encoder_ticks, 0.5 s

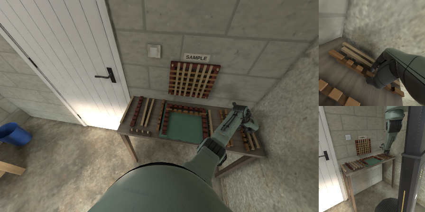R joints 44 44 50 -30 -68 61, 568 -590 31, 8 -5 -100, -15 -99 3, 7, tips 19 38 148, 21 75 150, 8 53 89, -13 49 80. Torso joints 619. Base. Head 1 49. Camera 108 1 796, 65 1 -76, 2 -100 0
2551,2550,2614,1701,1270,2741,7,19,38,148,21,75,150,8,53,89,-13,49,80,619,0,0,2048,2063,2606

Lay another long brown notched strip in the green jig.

2551,2550,2606,1700,1278,2746,2,19,42,148,21,69,150,8,53,89,-13,49,79,619,0,0,2048,2063,2608
